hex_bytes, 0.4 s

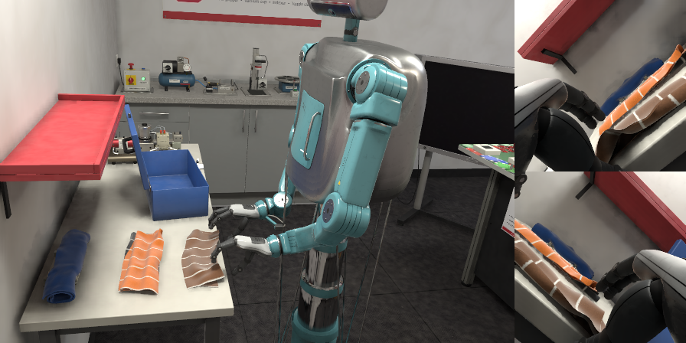R -71 737 1287, -63 75 -17, -73 -66 -19, 67, tips 15 6 125, 21 89 126, 4 88 125. L -46 735 1098, -65 75 -12, 74 66 14, 65, tips 15 -7 125, 21 -87 126, 4 -87 126. Base. Camera 768, 2 37 93, 100 -6 0

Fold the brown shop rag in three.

7FF7A888F84A7E68410CB8007BE8018008398018008448018088358BA79582983A0C38008427F48007BE7F48007B27F4800800800
